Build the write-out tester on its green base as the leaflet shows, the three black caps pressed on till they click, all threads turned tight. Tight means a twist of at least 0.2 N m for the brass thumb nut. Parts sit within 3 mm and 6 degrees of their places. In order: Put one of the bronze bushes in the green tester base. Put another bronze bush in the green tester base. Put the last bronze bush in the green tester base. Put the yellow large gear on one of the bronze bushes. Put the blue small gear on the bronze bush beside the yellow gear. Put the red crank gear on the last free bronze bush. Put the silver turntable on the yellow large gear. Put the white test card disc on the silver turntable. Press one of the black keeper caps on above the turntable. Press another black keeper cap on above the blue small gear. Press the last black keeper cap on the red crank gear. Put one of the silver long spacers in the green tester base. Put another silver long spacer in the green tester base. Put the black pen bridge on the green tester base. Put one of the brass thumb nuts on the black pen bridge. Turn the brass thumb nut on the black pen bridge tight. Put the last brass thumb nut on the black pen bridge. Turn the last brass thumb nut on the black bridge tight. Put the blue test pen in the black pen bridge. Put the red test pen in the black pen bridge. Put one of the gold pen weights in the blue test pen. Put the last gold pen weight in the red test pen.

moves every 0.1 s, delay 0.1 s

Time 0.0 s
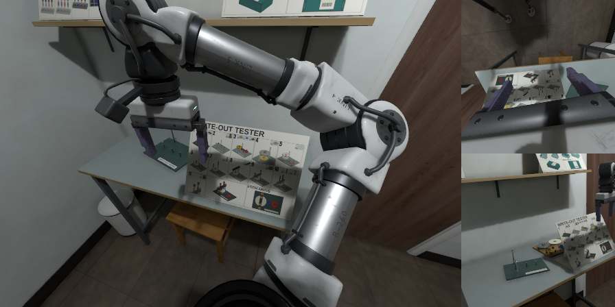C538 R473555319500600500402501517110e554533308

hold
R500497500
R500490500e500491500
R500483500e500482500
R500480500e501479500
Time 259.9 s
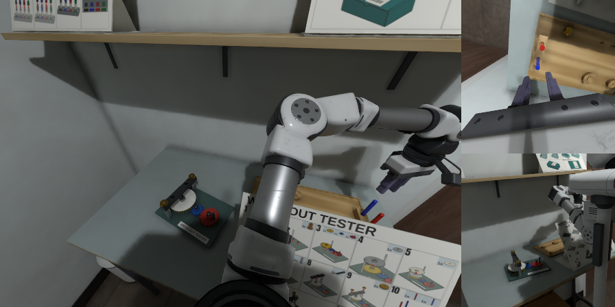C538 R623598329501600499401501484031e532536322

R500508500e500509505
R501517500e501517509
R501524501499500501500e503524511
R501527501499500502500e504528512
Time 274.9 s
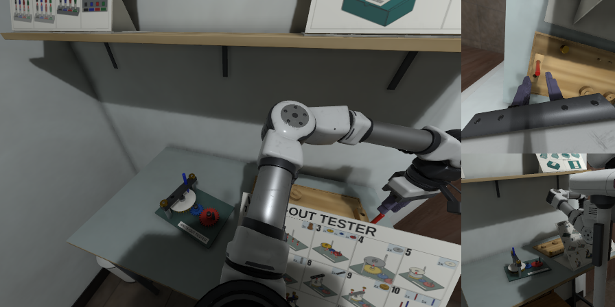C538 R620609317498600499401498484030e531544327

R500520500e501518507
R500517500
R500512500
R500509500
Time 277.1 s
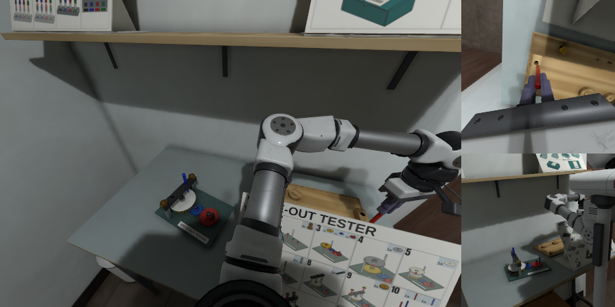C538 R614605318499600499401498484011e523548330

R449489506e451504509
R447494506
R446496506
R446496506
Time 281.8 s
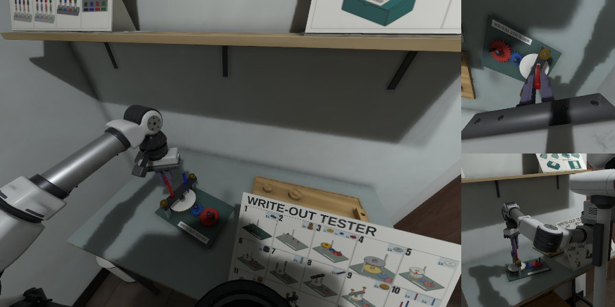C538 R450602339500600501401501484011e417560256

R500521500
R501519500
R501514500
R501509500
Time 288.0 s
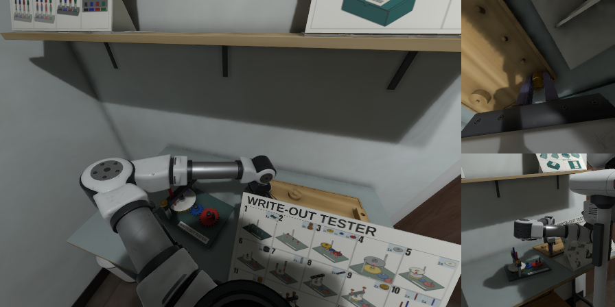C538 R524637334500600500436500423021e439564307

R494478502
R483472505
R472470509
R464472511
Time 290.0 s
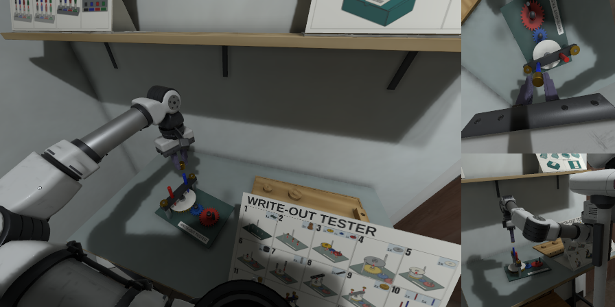C538 R458593354501600500436501423021e422554273

hold
hold
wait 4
R500507500501500500505
R501514500
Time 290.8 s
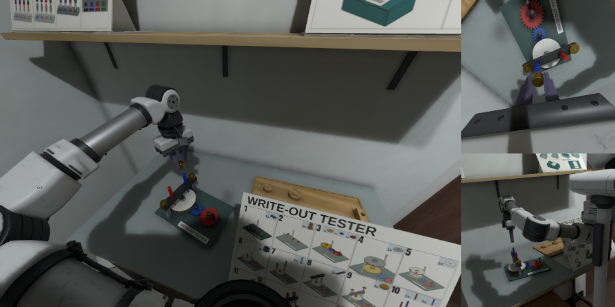C538 R458594354501600501436501423021e421554273

R501516501
R501515501
R501513500
R500510500
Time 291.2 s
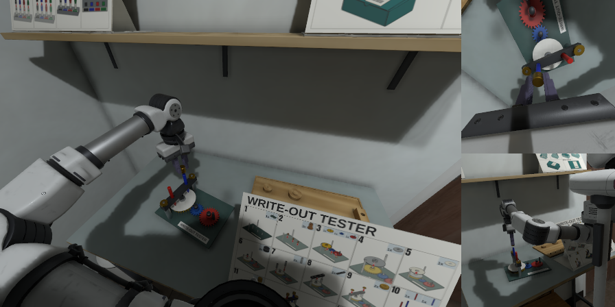C538 R459601354501600501436501423021e420557273

R499510500
R500510500
R500509500
R500506500
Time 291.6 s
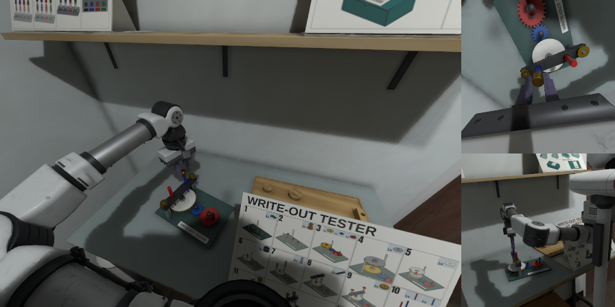C538 R459605354501600501436501423021e420559272

R500503500
hold
hold
hold
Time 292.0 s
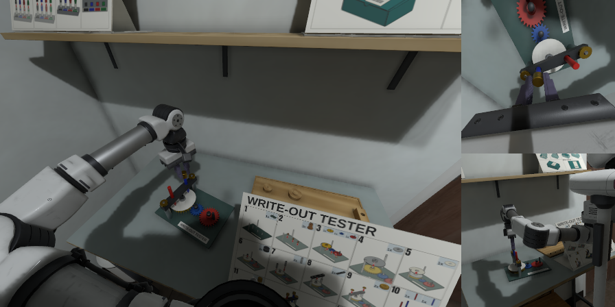C538 R459606354501600501436501423021e420560273

hold
R500501500500500500511
hold
hold
hold
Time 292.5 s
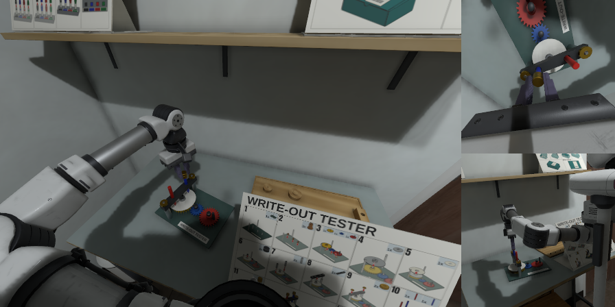C538 R459606354501600501436501423021e420560273

R500500500
hold
R500494500
R500485500
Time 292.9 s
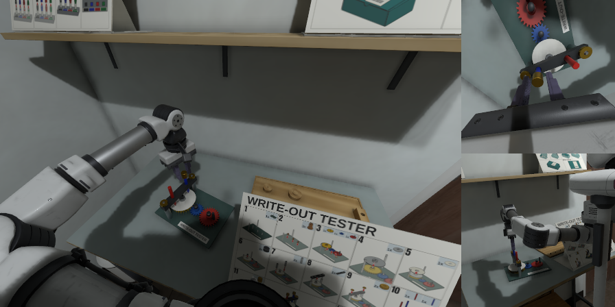C538 R459606354501600501436501423032e420559272

R501476500
R504469499
R515477497500499500506
R532495494499497500500
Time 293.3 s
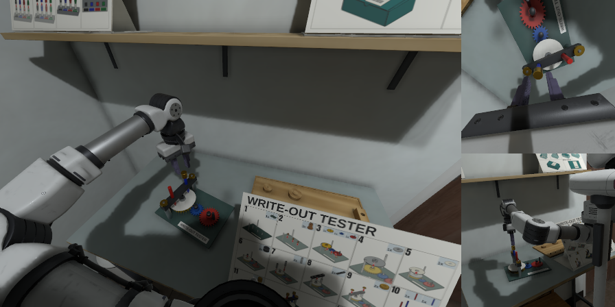C538 R460595354501600502436502423032e422554273

R543511493499496500500
R547517492500496500500
R547519491500497500500
R547519491500497499500
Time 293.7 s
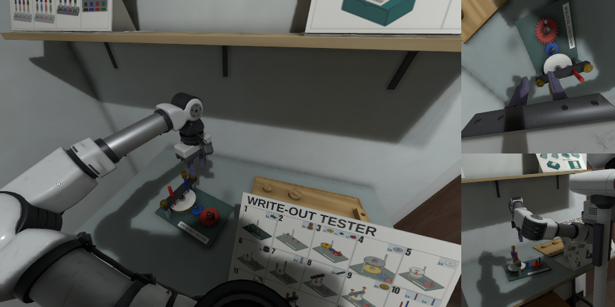C538 R479600351500600501440501420038e424553280

R547519491500496499500
R547520491500496500500
R547520492500496500500
R547519492500497499500
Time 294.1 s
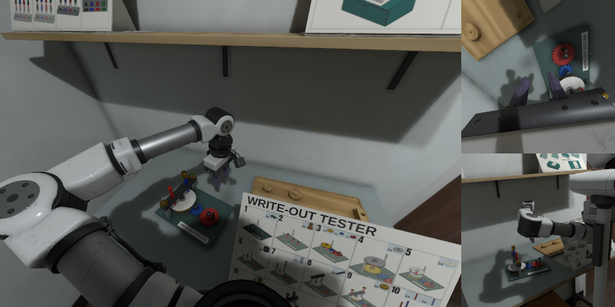C538 R499608347500600501445500417038e430553291

R547519491500497499500
R548519491500496500500
R548519492500496500500
R547519492500497500500
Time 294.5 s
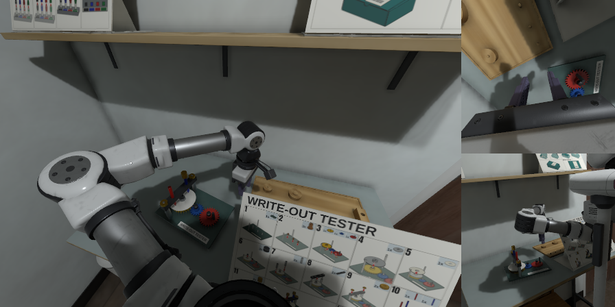C538 R520617343500600500450500414038e440553306

R547519491500497499500
R547518490500496499500
R547516489500496500500
R548514487500496500500
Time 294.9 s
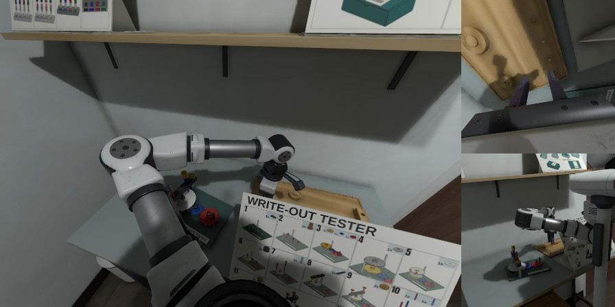C538 R541625339500600500455500411038e456554320

R548511485
R547506482501499499500
R547502479
R546499476
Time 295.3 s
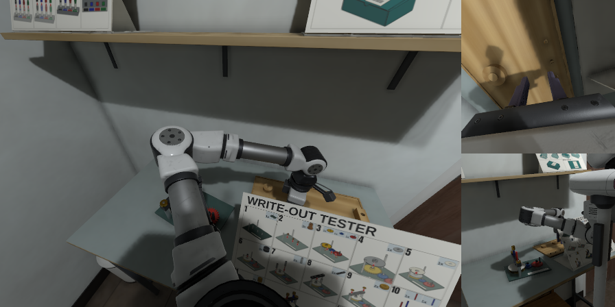C538 R561629331500600500458500409038e475555329

R545497475
R544495474
R543494474
R540495476
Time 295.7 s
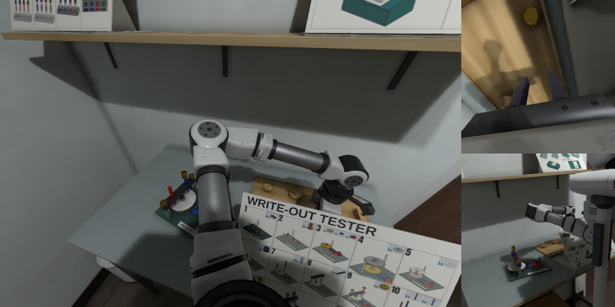C538 R581628320500600500458500409038e495554334

R535496479
R529496483
R522497487
R514498491
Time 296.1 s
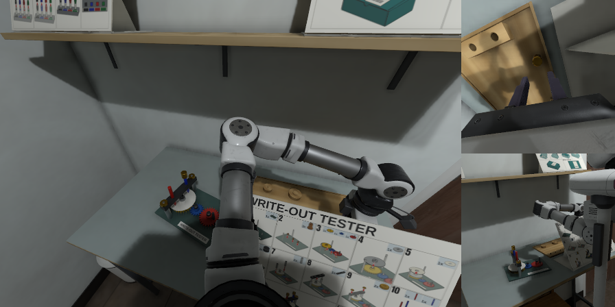C538 R595626312500600500458500409038e510553334

R508499496
hold
hold
R500500500
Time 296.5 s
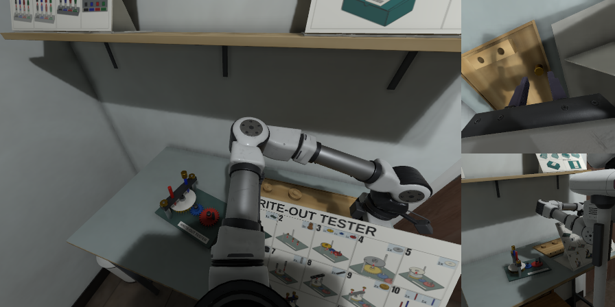C538 R598625310500600500458500409038e512553334

hold
Re500489497
Re502476492
Re503469488
Re504468486
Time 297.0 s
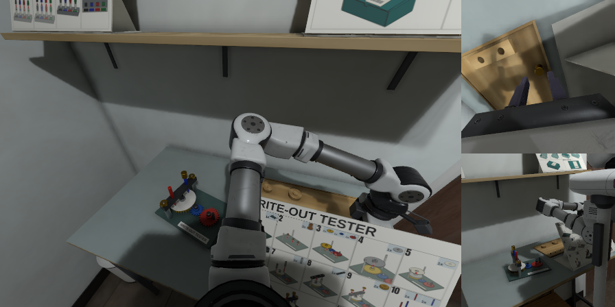C538 R598626310500600500458500409038e513545331

Re505469485
R500499500e505472485
Re503482490
hold
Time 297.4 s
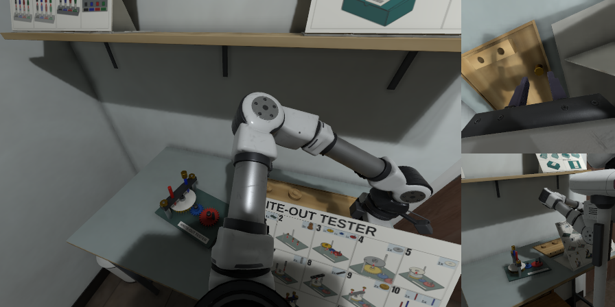C538 R598625310500600500457500409038e515534325

hold
R500502501
R499509500e499511506
R499518498499500500500e499522512
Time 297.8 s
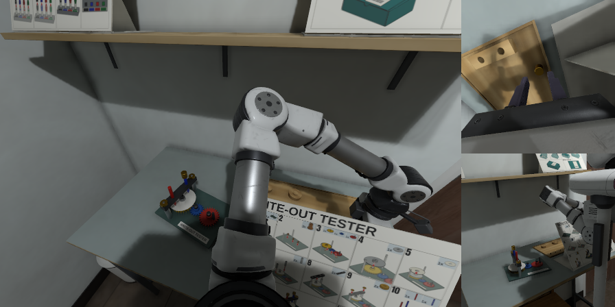C538 R598626310500600500457500410038e515536326

R499523498e499529515
R499522499e499528513
R499518499e500524510
R500512500e500517507
